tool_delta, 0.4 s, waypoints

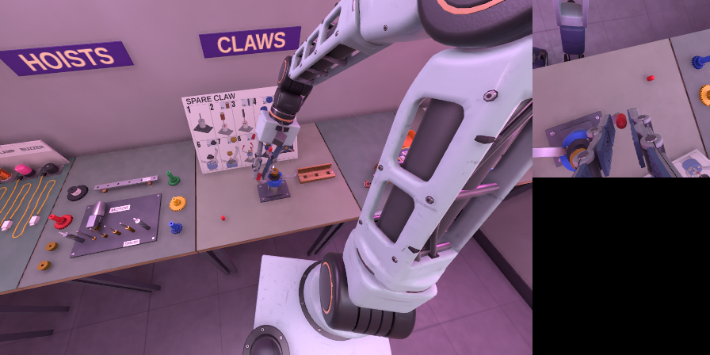R -17 482 348, -30 92 -25, -93 -34 -15, 21. Camera 1520, 0 83 56, 100 0 0

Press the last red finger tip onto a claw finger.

R500500497500500500505
